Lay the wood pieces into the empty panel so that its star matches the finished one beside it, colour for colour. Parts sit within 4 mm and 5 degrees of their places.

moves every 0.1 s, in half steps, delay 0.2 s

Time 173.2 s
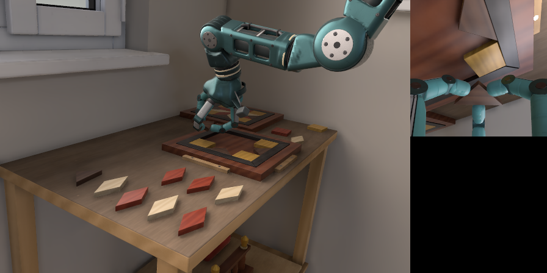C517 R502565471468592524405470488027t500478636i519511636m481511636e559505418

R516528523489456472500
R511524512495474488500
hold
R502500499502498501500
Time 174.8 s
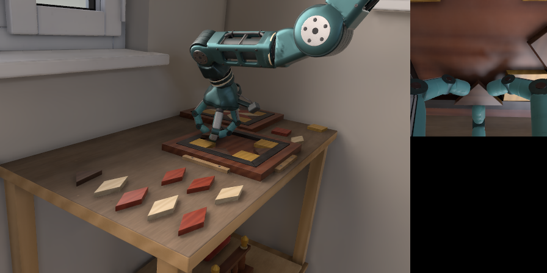C517 R508573476487599510412493453027t500478636i519511636m482511635e552500425

Rt500499500i501500500m499500500
Rt500498500i501501500m499501500
Rt500497500i502501500m498501500
Rt500497500i503502500m498501500
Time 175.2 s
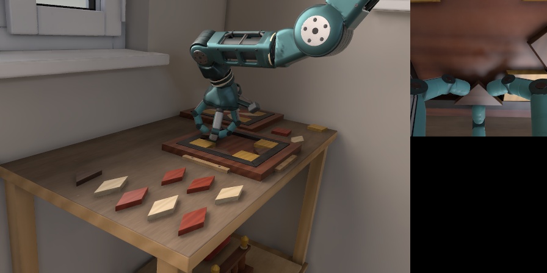C517 R508573476487599510412493454028t500477637i519511636m481511636e552500425

Rm498501500
Ri503502501
R498500501i503502501
R495500503
R490500505
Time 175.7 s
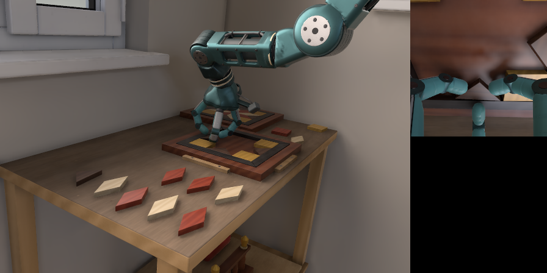C517 R508573476487599510412493454034t500474637i521512636m479512636e552500425

R488500507
R488500507
hold
hold
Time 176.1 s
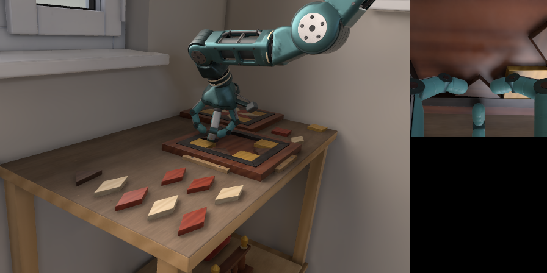C517 R506573477487599510412493454035t500474637i523513636m478513636e550499426

R501498498
R503494497i499500500
hold
hold
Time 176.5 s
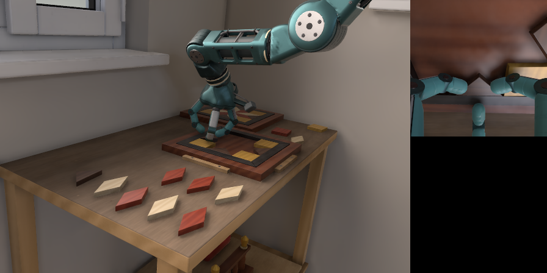C517 R505573478487599510412493454036t500474637i524514637m478513636e549499426

Rm499500501
hold
R500498500t500497500i502501500m497502501
R500494500t500493502i507504503m492504503
R500488500t500490506i509505506m491505506
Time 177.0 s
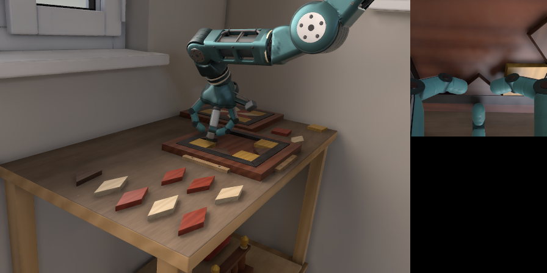C517 R506572477487599511412494454036t500474637i523513636m478513636e550499426

R500478500
R502464501
R509436505501500502500m498501501
R521412512507502506500
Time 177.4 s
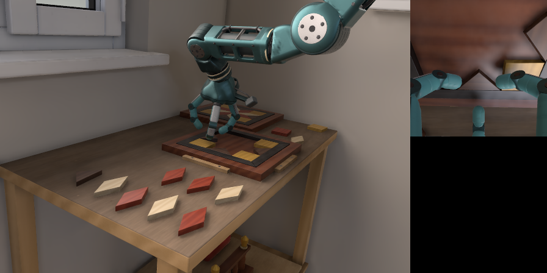C517 R506569477487599511412494454055t500464642i531518642m469518642e550500425

R541398522516506515500
R561398532523508521500
R579408544522512517500
R591418554516514509500
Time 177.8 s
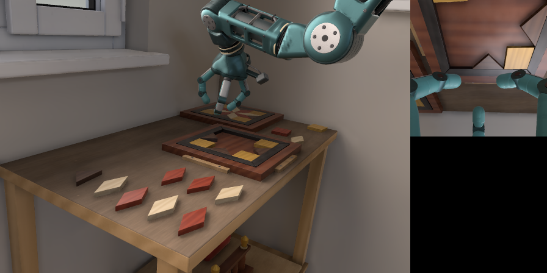C517 R511551481480596518411490455057t500464643i532518642m468518642e556503423

R599432562510516503500
R604444566505516497500
R608456567500518492500
R610462567498518491500
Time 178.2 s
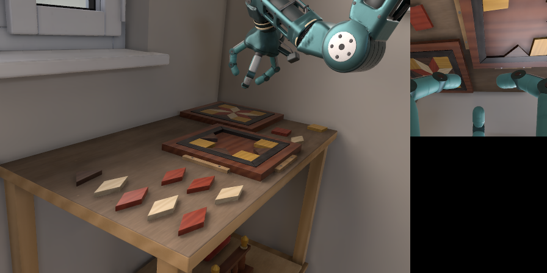C517 R530535492476592530408489463057t500463643i532518642m468518642e566506422

R613468570496518491500
R613474570496516491500
R613478570493516490500
R613484570489516488500
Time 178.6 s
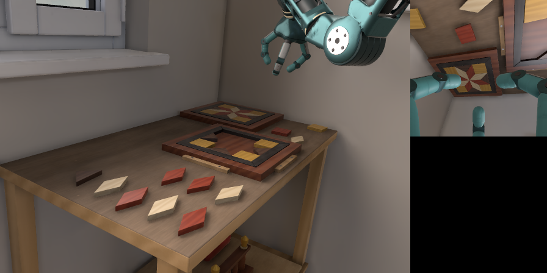C517 R553527507485594531403493475057t500463643i532518642m468518642e569504431

R614488573481514488500
R614492575470512489500
R608494573465510492500
R599496566466508494500
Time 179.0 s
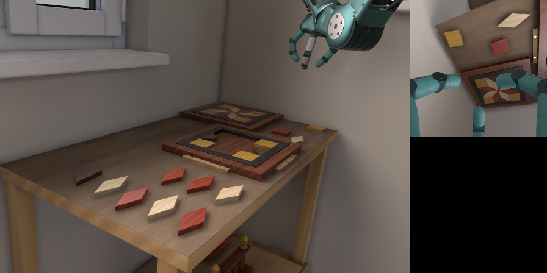C517 R577524521495598521401498485057t500463643i532518642m468518642e574497446

R576498547478504496500
R548500529490502497500
R520502510
hold
